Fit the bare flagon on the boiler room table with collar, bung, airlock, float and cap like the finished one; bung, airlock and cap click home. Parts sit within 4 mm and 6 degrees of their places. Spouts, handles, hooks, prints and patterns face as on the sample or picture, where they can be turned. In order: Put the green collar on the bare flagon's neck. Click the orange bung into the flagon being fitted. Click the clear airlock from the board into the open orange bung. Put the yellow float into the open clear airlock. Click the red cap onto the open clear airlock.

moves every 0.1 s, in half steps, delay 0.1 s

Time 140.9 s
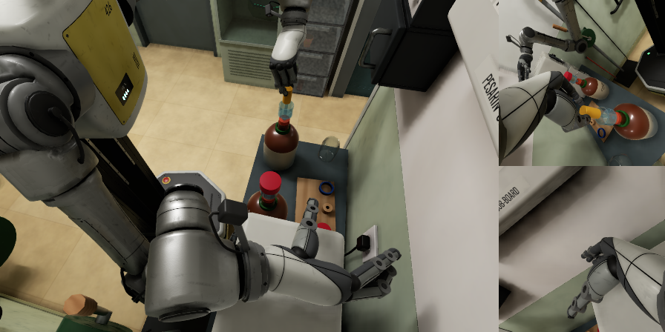C558 R533585276564537567572503430104t509490633i525612635m507613635r489613631e442645271 L526612385527595485549500587008t516466634i516432635m507452567r489453560e492551492

L500508504498500502500t499488497
L498506502t499488496
L498506502t499487496
L498510502t499487496
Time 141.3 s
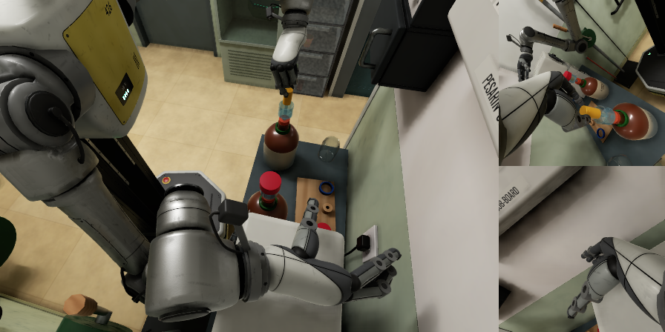C558 R533585276564537567572503430104t509490633i525612635m507613635r489613631e442645271 L526614386526595484549501587008t516466634i516432635m507452567r489453560e492553493

L498518502t499488497
L498528502t499488497
L498532502t499488497
L498532500t499487496
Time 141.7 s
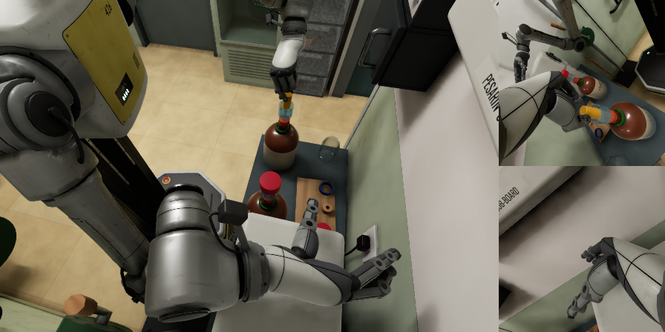C558 R533585276564537567572503430104t509490633i525612635m507613635r489613631e442645271 L526619386526595484549501587009t516467634i516432635m507452567r489453560e492555493

L498524500t499487496
L498514500t499487496
L498504500500498498500t499488496
Lt499488496
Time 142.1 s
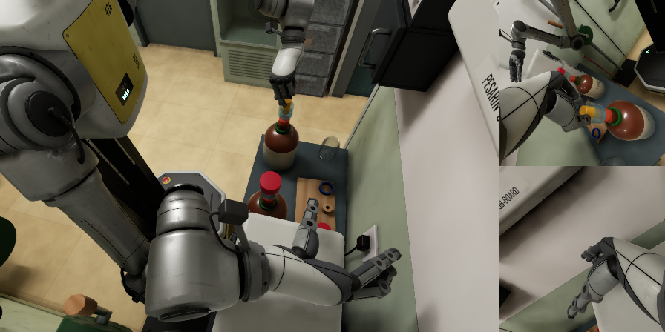C558 R533585276564537567572503430104t509490633i525612635m507613635r489613631e442645271 L526624386526595484549501587008t516466634i516432635m507452567r489453560e493558492

Lt499488496
Lt499488497
Lt499488497
Lt499488497
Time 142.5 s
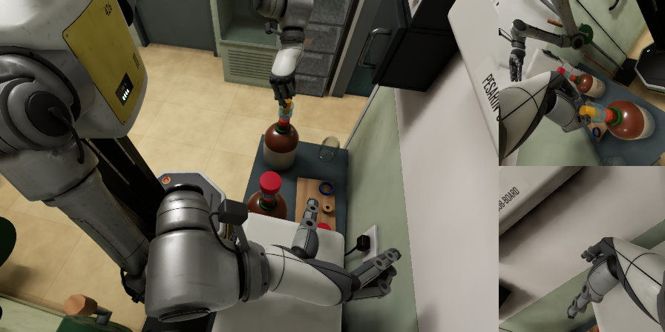C558 R533585276564537567572503430104t509490633i525612635m507613635r489613631e442645271 L526624386527595484549501587009t516467634i516432635m507452567r489453560e492558492

Lt499489497i502511497
L498500502t500495499i501505499
Lt500501500i500499500
L498500500
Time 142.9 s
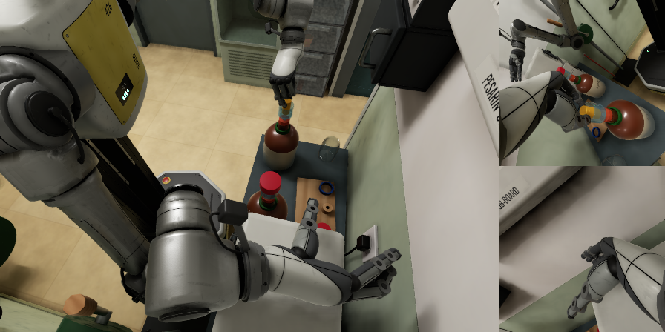C558 R533585276564537567572503430104t509490633i525612635m507613635r489613631e442645271 L526624386527595484549501587009t516467634i517431635m507452567r489453560e492558492

L498500500t500501500
Li500499500
Lt500502500i500498500
L492484498t499506500i500494500m500500502r500501502
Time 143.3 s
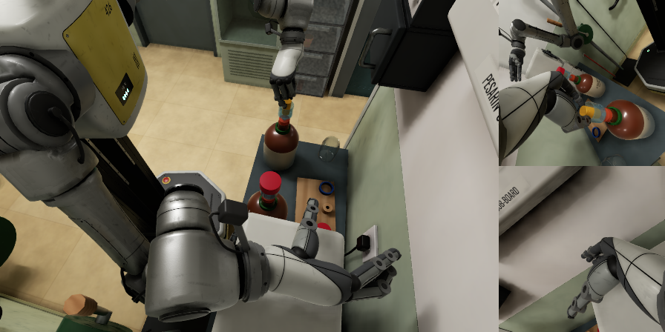C558 R533585276564537567572503430104t509490633i525612635m507613635r489613631e442645271 L526624386527595484549501587012t515469634i516430635m507452567r489453560e492558492

L484464491t499509500i500491500m500501506r500502505e502474496
L478454469t498511500i500489500m500502508r500503507
L473456440t498511500i500489500m500501508r500502507
L481480417500498500500t498511500i500489500m500500506r500501506
